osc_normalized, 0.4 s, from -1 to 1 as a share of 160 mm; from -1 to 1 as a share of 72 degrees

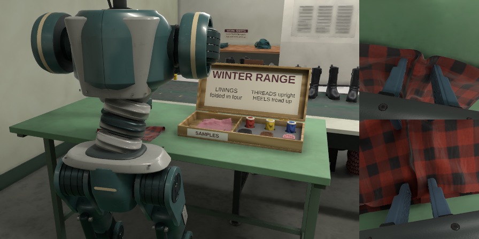R 341 143 17, 37 -6 -93, -17 -99 0, 27. L 441 112 16, -22 4 -98, -18 -98 0, 37. Base. Camera -872 -355 493, 93 19 -31, 20 -98 0

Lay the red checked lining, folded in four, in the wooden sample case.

[0.000, -0.004, 0.001, -0.004, 0.002, 0.001, 0.84, 0.002, 0.001, 0.000, 0.000, 0.000, -0.002, 0.69, 0.000, 0.000, 0.000]
